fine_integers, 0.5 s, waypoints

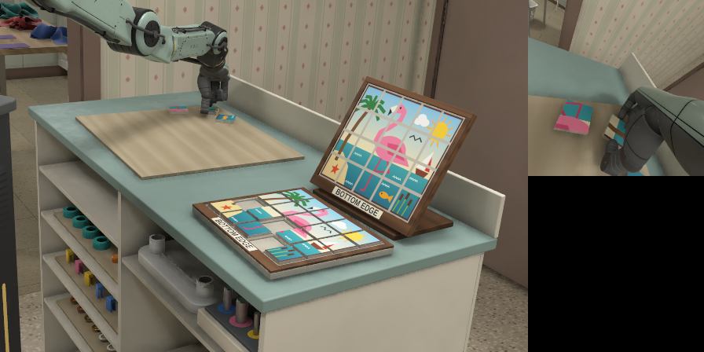R 886 10 11, 0 0 -100, 95 30 0, 30, tips 22 22 129, 22 90 130, 8 52 89, -14 48 80. Base. Camera -1005 -925 611, 87 35 -35, 39 -92 7
88626,1037,1068,18584,25288,-38,2957,2216,2228,12916,2193,8974,13032,821,5216,8913,-1371,4816,7962,0,0,0

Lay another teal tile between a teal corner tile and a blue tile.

88663,1041,1090,18690,25201,-30,2189,2216,2728,12815,2293,8399,13032,823,5254,8855,-1375,4834,7891,-2,0,2
